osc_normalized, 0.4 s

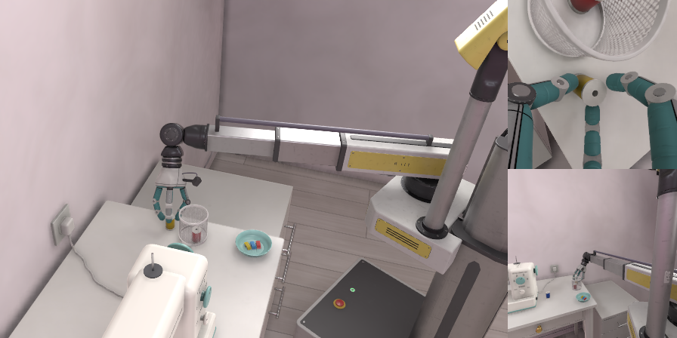R 584 584 802, -35 39 -85, 35 90 27, 35, tips 0 -26 146, 22 13 147, -22 13 147. Camera -318 1401 1893, 48 -65 -59, -76 -64 8

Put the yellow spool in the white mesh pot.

[0.000, 0.000, 0.000, 0.000, 0.000, 0.000, 0.82, 0.000, 0.027, 0.000, -0.014, -0.008, 0.002, 0.033, -0.021, 0.001]
